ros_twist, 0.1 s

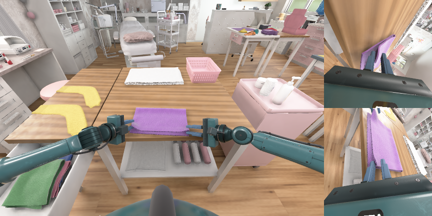R 500 -124 827, 49 76 -43, 64 2 77, 17. L 528 145 834, 76 -40 -51, 56 2 83, 18. Base. Head 0 40. Camera 114 0 1281, 77 0 -64, 0 -100 0

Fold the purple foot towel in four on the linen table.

right_twist: {linear: {x: -0.019, y: -0.028, z: 0.011}, angular: {x: 0.00, y: 0.00, z: 0.00}}
right_gripper: {position: 0.018}
left_twist: {linear: {x: -0.040, y: 0.021, z: 0.019}, angular: {x: 0.00, y: 0.00, z: 0.00}}
left_gripper: {position: 0.018}
cmd_vel: {linear: {x: 0.000, y: 0.000}, angular: {z: 0.00}}
head: {pan: 0.00, tilt: 0.00}
